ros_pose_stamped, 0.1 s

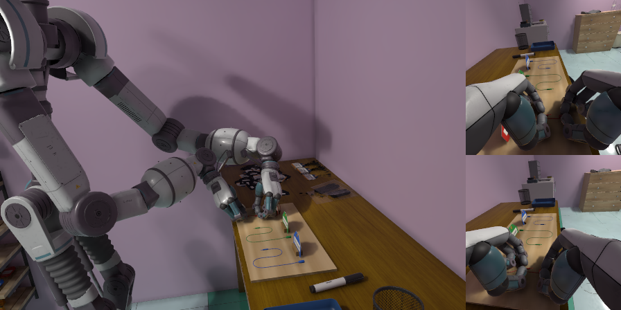R 563 59 8, 57 3 -82, 1 -100 -4, 0, tips 25 46 133, 27 67 136, 9 56 78. L 613 64 5, -38 -17 -91, -42 91 1, 0, tips 25 -46 131, 28 -71 134, 9 -54 88. Base. Camera 622 -949 535, -8 96 -28, 99 6 -8
right_pose: {position: {x: 0.5630, y: 0.0594, z: 0.0077}, orientation: {x: -0.955, y: 0.003, z: -0.297, w: 0.019}}
right_gripper: {position: 0.0000}
right_thumb: {thumb_x: 0.0247, thumb_y: 0.0465, thumb_z: 0.1335}
right_index: {index_x: 0.0274, index_y: 0.0671, index_z: 0.1362}
right_middle: {middle_x: 0.0090, middle_y: 0.0563, middle_z: 0.0782}
left_pose: {position: {x: 0.6126, y: 0.0640, z: 0.0053}, orientation: {x: 0.212, y: -0.954, z: 0.041, w: 0.208}}
left_gripper: {position: 0.0000}
left_thumb: {thumb_x: 0.0250, thumb_y: -0.0459, thumb_z: 0.1314}
left_index: {index_x: 0.0280, index_y: -0.0708, index_z: 0.1343}
left_middle: {middle_x: 0.0089, middle_y: -0.0541, middle_z: 0.0884}
base: {forward: 0.0000, left: 0.0000, turn_left: 0.000}

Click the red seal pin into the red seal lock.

right_pose: {position: {x: 0.5630, y: 0.0593, z: 0.0055}, orientation: {x: -0.955, y: 0.003, z: -0.296, w: 0.019}}
right_thumb: {thumb_x: 0.0256, thumb_y: 0.0549, thumb_z: 0.1295}
right_index: {index_x: 0.0293, index_y: 0.0583, index_z: 0.1313}
right_middle: {middle_x: 0.0090, middle_y: 0.0563, middle_z: 0.0781}
left_pose: {position: {x: 0.6124, y: 0.0643, z: 0.0031}, orientation: {x: 0.212, y: -0.954, z: 0.041, w: 0.209}}
left_gripper: {position: 0.0068}
left_thumb: {thumb_x: 0.0240, thumb_y: -0.0379, thumb_z: 0.1334}
left_index: {index_x: 0.0270, index_y: -0.0760, index_z: 0.1353}
left_middle: {middle_x: 0.0089, middle_y: -0.0541, middle_z: 0.0934}
base: {forward: 0.0000, left: -0.0002, turn_left: 0.000}
